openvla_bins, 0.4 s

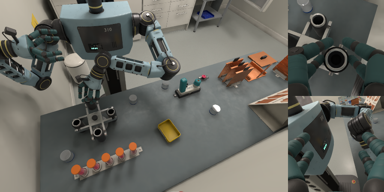R -350 -203 552, 89 -23 39, 34 90 -26, 85, tips 19 -51 131, 19 51 131, -19 51 131, -19 -51 131. L -288 13 679, -51 78 36, -67 -63 40, 12, tips 19 17 128, 19 -11 126, -19 -28 131, -19 29 131. Base. Camera 1541, 4 -57 -82

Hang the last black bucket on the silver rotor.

128 128 128 128 128 128 194 128 128 128 128 128 128 128 128 128 128 128 128 127 143 151 128 128 128 28 128 128 128 128 128 128 128 128 128 128 128 128 128 128 128
